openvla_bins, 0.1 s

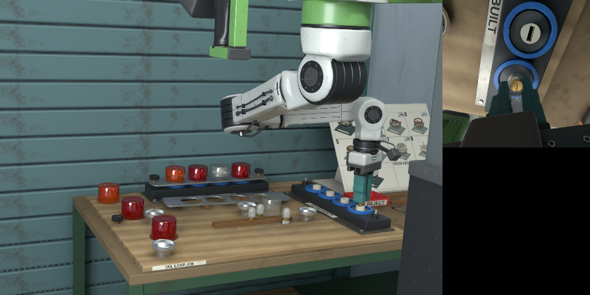R 368 130 1627, -5 98 20, 66 -12 74, 18. Base. Camera 511, 5 -98 -20

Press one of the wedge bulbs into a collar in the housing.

128 130 129 128 128 128 25 128 128 128
